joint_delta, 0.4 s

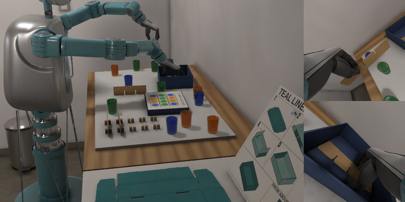R joints 94 11 -96 65 53 -65 71, 666 -60 14, 0 0 -100, 99 -10 0, 32, tips 16 15 108, 16 79 109, 6 44 74. L joints 116 48 -100 94 72 -69 57, 611 259 164, -1 0 -100, -100 -10 1, 0, tips 15 -41 124, 21 -54 125, 5 -53 125. Torso joints 267. Base. Camera 317 -1926 613, 12 93 -34, 99 -14 -3

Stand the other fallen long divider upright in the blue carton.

R498499500497499502499501t500500501i500500500m500500500 L500500500499500500500500t501490496i500508497m499504498
